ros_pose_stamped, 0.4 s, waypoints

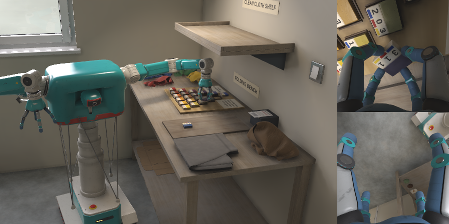R 419 -318 956, 0 1 -100, 0 100 1, 126, tips 0 -73 123, 72 0 123, 0 72 123, -72 0 123. L 248 681 875, 1 0 -100, -25 97 0, 41, tips 0 26 123, 27 0 123, 0 -28 123, -28 0 123. Base. Camera 1997 -448 1623, -83 41 -38, 44 90 1
right_pose: {position: {x: 0.4191, y: -0.3176, z: 0.9562}, orientation: {x: 0.000, y: 1.000, z: 0.005, w: 0.001}}
right_gripper: {position: 0.1261}
right_thumb: {thumb_x: 0.0000, thumb_y: -0.0726, thumb_z: 0.1232}
right_index: {index_x: 0.0724, index_y: 0.0000, index_z: 0.1233}
right_middle: {middle_x: 0.0000, middle_y: 0.0724, middle_z: 0.1233}
right_ring: {ring_x: -0.0724, ring_y: 0.0000, ring_z: 0.1233}
left_pose: {position: {x: 0.2481, y: 0.6809, z: 0.8753}, orientation: {x: -0.124, y: 0.992, z: -0.001, w: 0.007}}
left_gripper: {position: 0.0409}
left_thumb: {thumb_x: 0.0000, thumb_y: 0.0260, thumb_z: 0.1227}
left_index: {index_x: 0.0267, index_y: 0.0000, index_z: 0.1228}
left_middle: {middle_x: 0.0000, middle_y: -0.0283, middle_z: 0.1228}
left_ring: {ring_x: -0.0277, ring_y: 0.0000, ring_z: 0.1226}
base: {forward: 0.0000, left: 0.0000, turn_left: 0.000}

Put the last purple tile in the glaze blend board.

right_pose: {position: {x: 0.4191, y: -0.3173, z: 0.9562}, orientation: {x: 0.000, y: 1.000, z: 0.005, w: 0.002}}
left_pose: {position: {x: 0.1711, y: 0.7365, z: 0.8755}, orientation: {x: -0.404, y: 0.915, z: 0.000, w: 0.003}}
left_gripper: {position: 0.0263}
left_thumb: {thumb_x: 0.0000, thumb_y: 0.0164, thumb_z: 0.1195}
left_index: {index_x: 0.0125, index_y: 0.0000, index_z: 0.1173}
left_middle: {middle_x: 0.0000, middle_y: -0.0139, middle_z: 0.1178}
left_ring: {ring_x: -0.0142, ring_y: 0.0000, ring_z: 0.1179}
